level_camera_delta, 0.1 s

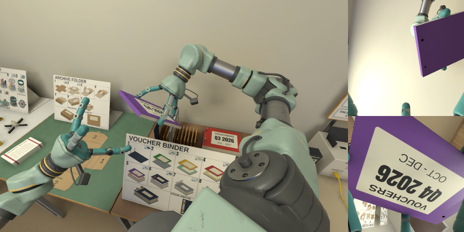R -65 364 441, -57 73 -39, -57 -69 -45, 142, tips 0 -88 142, 80 45 140, -81 45 140. L -182 286 307, 75 -43 50, 49 87 1, 142, tips 0 108 127, 96 -55 128, -94 -54 130. Base. Head -49 40. Camera 725, 0 65 76, 100 0 0

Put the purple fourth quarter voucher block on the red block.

R550554536501522488500t500513505i474492509m526492509 L473526508514490544500t500501499i500501500m499499499 B500500500
